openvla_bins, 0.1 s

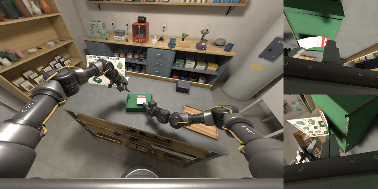R 20 73 761, -57 -31 76, 0 93 38, 0. L -106 -33 789, 47 51 72, 1 -82 57, 0. Base. Head 0 47. Camera 702, 0 -68 -73

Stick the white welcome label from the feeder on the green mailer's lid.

128 129 129 128 128 128 28 128 128 128 128 128 128 0 128 128 128 128 128
